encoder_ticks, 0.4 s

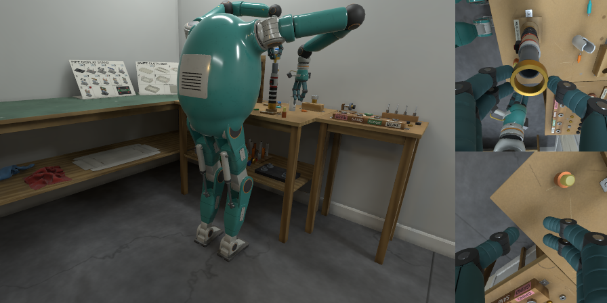R joints 94 84 -101 134 85 -65 17, 315 -267 898, -1 0 -100, 62 79 -1, 28, tips 0 -23 145, 12 22 147, -12 22 147. L joints 125 36 -86 95 -60 76 75, 378 -68 1109, 0 -13 -99, 99 -11 1, 38, tips 0 27 145, 12 -28 146, -12 -28 147. Torso joints 482. Base. Camera -1064 -870 1074, 75 58 -32, 63 -78 3
3116,3000,903,3574,3020,1305,2245,28,0,-23,145,12,22,147,-12,22,147,3468,2457,1070,3124,1370,2912,2899,38,0,27,145,12,-28,146,-12,-28,147,482,0,0,2048

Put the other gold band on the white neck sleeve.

3117,3000,903,3574,3020,1305,2245,28,0,-23,146,12,22,147,-12,22,147,3462,2453,1069,3125,1369,2908,2896,23,0,20,144,12,-25,145,-12,-22,146,482,0,0,2048
